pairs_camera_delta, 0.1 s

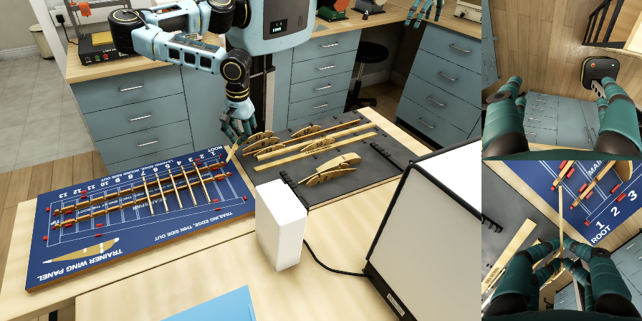R -3 -69 889, 4 75 66, -90 -26 34, 0, tips 19 -7 130, 19 7 130, -19 8 131, -19 -7 131. L 680 -525 1132, 3 75 66, -83 38 -40, 112, tips 19 66 131, 19 -66 131, -19 -66 131, -19 66 131. Base. Camera 1482, -3 -75 -66

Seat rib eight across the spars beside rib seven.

R: position x=-57 y=+24 z=-26 rotation rx=-0.6 ry=-7.9 rz=-6.5 thumb thumb_x=+0 thumb_y=+10 thumb_z=-5 index index_x=+0 index_y=-17 index_z=-9 middle middle_x=+0 middle_y=-19 middle_z=-10 ring ring_x=+0 ring_y=+18 ring_z=-10 | L: position x=+0 y=+0 z=+0 rotation rx=+0.1 ry=+0.1 rz=-0.1 | base forward=+0 left=+0 turn_left=+0.0
